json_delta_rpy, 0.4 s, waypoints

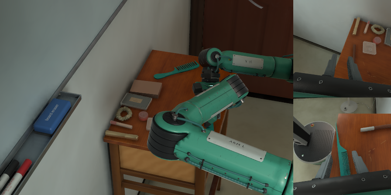R 447 -277 41, -17 64 -75, 97 26 0, 48. L 502 -111 129, 67 14 -73, 21 -98 0, 26. Camera 243 1050 1191, 25 -74 -62, -95 -30 -2

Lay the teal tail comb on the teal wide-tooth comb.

{"right": {"position": {"x": -2.6, "y": 4.3, "z": -29.4}, "rotation": {"roll": 0.1, "pitch": 0.0, "yaw": 0.1}}, "left": {"position": {"x": -0.2, "y": 0.0, "z": 0.0}}}
